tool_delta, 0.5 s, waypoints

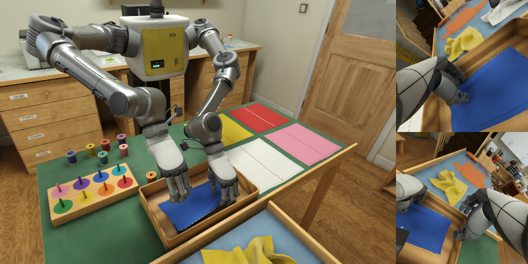R -46 456 427, 0 100 0, 54 0 -84, 56, tips 13 15 134, 25 86 135, 6 87 135, -11 87 131. L 86 571 498, 0 100 0, -54 0 84, 30, tips 15 -28 134, 25 -74 136, 6 -74 136, -11 -74 132. Base. Camera 1360, 2 55 84, 100 -4 0

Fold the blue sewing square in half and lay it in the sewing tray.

R500500500t500500500i500500500r500500500 L500500507t500500500i500500500m500500500r500500500 B500500500
